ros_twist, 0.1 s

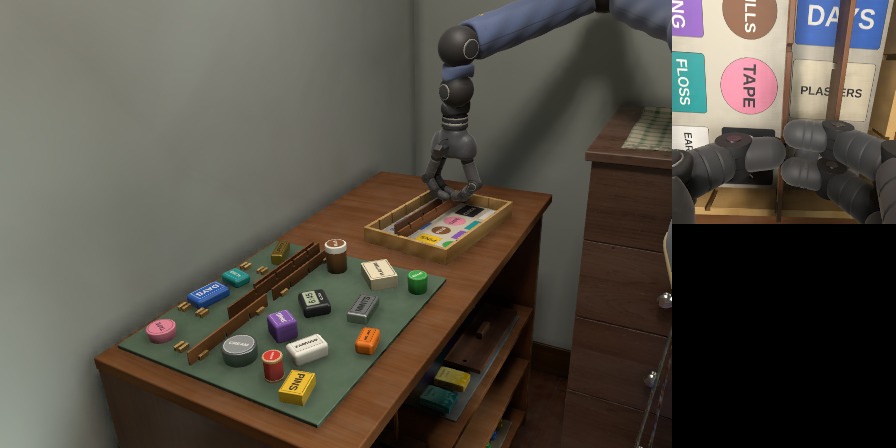R 591 -457 44, 3 0 -100, 95 -32 3, 0, tips 0 -11 159, 15 9 160, -15 9 160. Camera 322 902 597, 36 -84 -40, -93 -36 -7

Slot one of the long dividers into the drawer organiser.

twist: {linear: {x: 0.001, y: -0.002, z: -0.016}, angular: {x: 0.00, y: 0.00, z: 0.00}}
gripper: {position: 0.000}
thumb: {thumb_x: 0.000, thumb_y: 0.000, thumb_z: 0.000}
index: {index_x: 0.000, index_y: 0.000, index_z: 0.000}
middle: {middle_x: 0.000, middle_y: 0.000, middle_z: 0.000}
